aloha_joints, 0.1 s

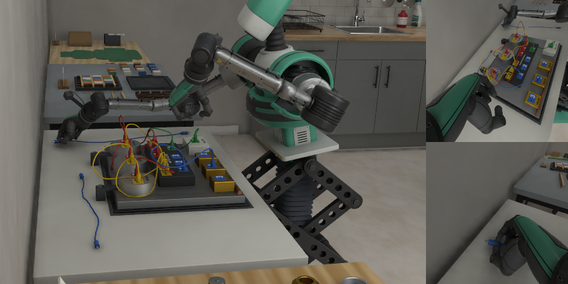R joints 60 21 -39 64 -2 -78 114, 735 -287 10, 52 10 -85, 19 -98 0, 1, tips 17 34 106, 18 56 108, 7 44 66, -9 40 59, -21 40 53. L joints 91 84 -55 97 119 -100 -10, 401 368 260, -42 -13 -90, -73 63 25, 12, tips 17 -28 106, 18 -66 107, 7 -44 74, -10 -40 66, -21 -39 60. Torso joints 195. Base. Camera 763 1915 680, -24 -93 -29, -97 24 4
[1.585, 1.472, -0.960, 1.697, 2.083, -1.745, -0.170, 0.12, 0.017, -0.028, 0.106, 0.018, -0.066, 0.107, 0.007, -0.044, 0.074, -0.010, -0.040, 0.066, -0.021, -0.039, 0.060, 1.045, 0.371, -0.673, 1.123, -0.030, -1.362, 1.986, 0.01, 0.017, 0.034, 0.106, 0.018, 0.056, 0.108, 0.007, 0.044, 0.066, -0.009, 0.040, 0.059, -0.021, 0.040, 0.053, 0.195, 0.000, 0.000, 0.000]

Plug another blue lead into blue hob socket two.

[1.585, 1.473, -0.960, 1.699, 2.083, -1.744, -0.170, 0.12, 0.017, -0.027, 0.106, 0.018, -0.066, 0.107, 0.007, -0.044, 0.075, -0.010, -0.040, 0.066, -0.021, -0.039, 0.059, 1.064, 0.422, -0.641, 1.258, 0.046, -1.444, 1.836, 0.00, 0.018, 0.038, 0.105, 0.020, 0.052, 0.106, 0.007, 0.045, 0.064, -0.010, 0.040, 0.059, -0.021, 0.041, 0.052, 0.196, 0.000, 0.000, 0.000]
